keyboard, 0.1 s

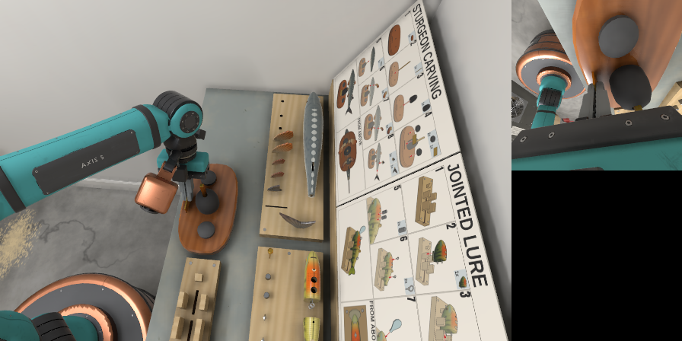R -189 729 349, -5 92 -40, 99 1 -11, 2. Base. Camera 1645, -2 87 50, 100 3 0

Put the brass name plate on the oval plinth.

> a1 k1 x1
